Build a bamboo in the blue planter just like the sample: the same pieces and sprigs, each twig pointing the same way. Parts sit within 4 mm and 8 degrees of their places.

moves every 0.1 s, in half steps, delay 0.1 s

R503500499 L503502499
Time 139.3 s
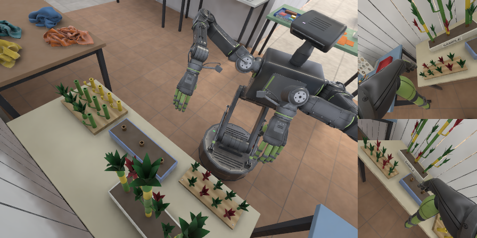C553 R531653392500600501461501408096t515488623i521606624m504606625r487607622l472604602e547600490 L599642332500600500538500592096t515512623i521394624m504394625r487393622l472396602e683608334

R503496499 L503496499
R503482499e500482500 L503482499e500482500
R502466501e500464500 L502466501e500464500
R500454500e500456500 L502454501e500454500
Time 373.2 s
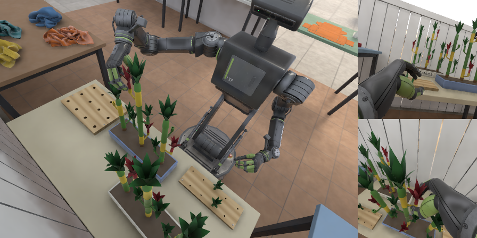C553 R471612368540583462436496423029t515525625i524568625m507569625r490541563l478540557e480626459 L604701339406534503523555580028t514475625i524432625m506431625r490459566l479460559e676672420

R498500501r500500502
R489496512r500500502l501500501
R479494525
R482500541r500499501
R494510558l500499501
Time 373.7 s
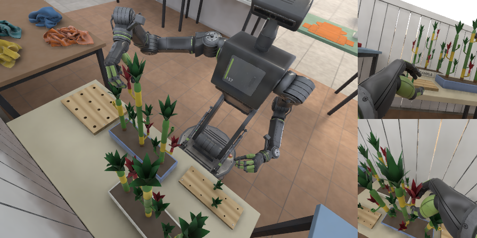C553 R469611371540583462436496423028t515525624i524568625m507569625r490541566l479540559e480626461 L604701339406534503523555580028t514475625i524432625m506431625r490459566l479460559e676672420

R510522580
R520530593
R523532577498500501500e543462629
R524530553498498501500e550424625
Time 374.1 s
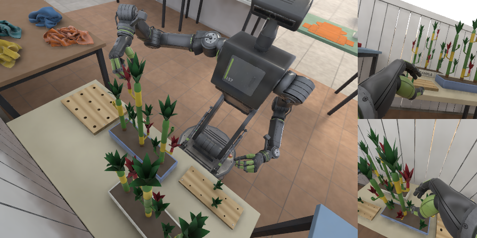C553 R469614385540583462436496423029t515525624i524568625m507569625r490540566l479539560e484626480 L603701339406534503523555580028t514475625i524432625m506431625r490459566l479460559e676672420

R525526539498496501500
R527528535497496500500e568366587
R541544518496496501500
R560566497493496504500
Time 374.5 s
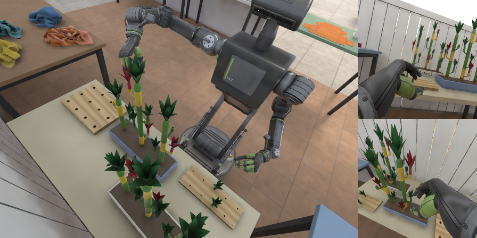C553 R475621397540583462438494422029t515525624i524568625m507569625r490540566l479539560e497603504 L603701339406534503523555580028t514475625i524432625m506431625r490459566l479460559e676672420

R572578471491494505500
R572574449491492505500
R573574438491490505500
R574572435491492505500
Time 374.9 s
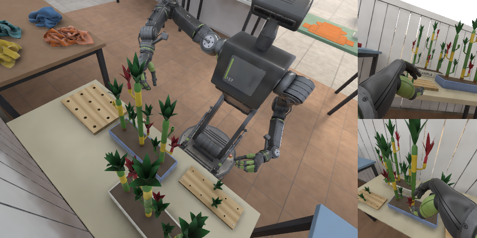C553 R488635394539582459441488420029t515525624i524568625m507569625r490540566l479539560e500597506 L604701339406534503523555580028t514475625i524432625m506431625r490459566l479460559e676672420

R574572435491494505500
R571570438492496506500
R569570436495500504500
R571570435496502501500
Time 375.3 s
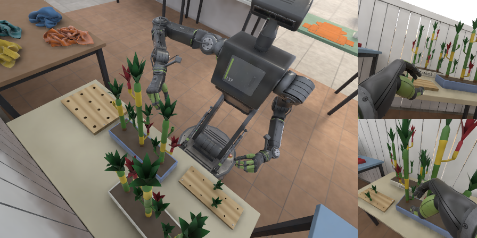C553 R505650380539581456447481418029t515525624i524568625m507569625r490540566l479539560e492623496 L604701339406534503523555580028t514475625i524432625m506431625r490459566l479460559e676672420

R571570435497506500500
R572572437499510498500
R572572437502514496500
R571572438503516495500e568606416
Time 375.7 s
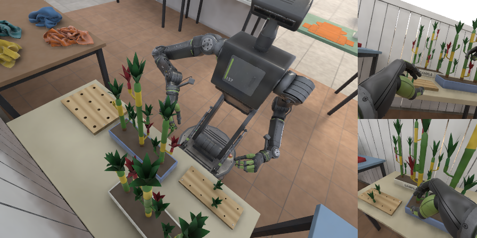C553 R520665366538579453445478420029t515525624i524568625m507569625r490540566l479539560e496655478 L604701339406534503523555580028t514475625i524432625m506431625r490459566l479460559e676672420

R572574437504520492500e582596420
R571570438505522490500
R573572438507524489500
R573572438507524486500
